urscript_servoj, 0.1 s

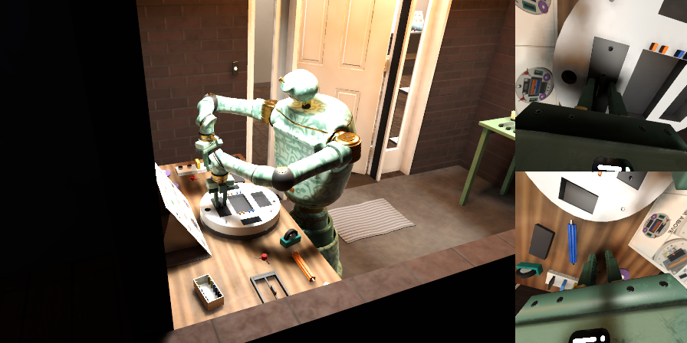R joints 103 57 -87 118 -125 115 -88, 446 -250 181, 0 0 -100, 93 37 0, 17. L joints 91 0 -88 75 115 -109 5, 501 -56 89, 0 0 -100, -97 25 0, 24. Torso joints 260. Base. Camera 1227 1141 1022, -53 -69 -49, -80 60 3
servoj([1.8057, 0.9970, -1.5213, 2.0652, -2.1743, 2.0038, -1.5422]) # right
rq_move(215) # right
servoj([1.5835, 0.0024, -1.5318, 1.3040, 1.9985, -1.9018, 0.0826]) # left
rq_move(200) # left
set_torso([0.260])
set_base([0.000, 0.000, 0.0000])

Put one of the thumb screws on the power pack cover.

servoj([1.8072, 1.0369, -1.5301, 2.0742, -2.1718, 1.9938, -1.5944]) # right
rq_move(157) # right
servoj([1.6019, 0.0011, -1.5282, 1.3075, 2.0211, -1.9154, 0.0931]) # left
set_base([0.000, 0.000, 0.0001])
